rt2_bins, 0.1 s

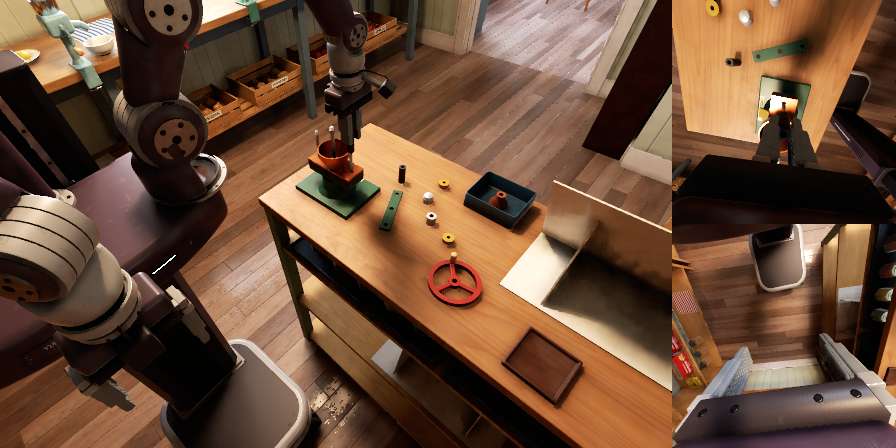R 286 -9 265, 0 0 -100, 0 100 0, 94. L 115 544 204, 0 1 -100, -2 -100 -1, 17. Base. Camera 579 22 693, -48 46 -75, 75 66 -7

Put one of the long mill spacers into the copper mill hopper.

0 128 128 128 128 128 128 0 128 128 128 128 128 128 255 128 128 128
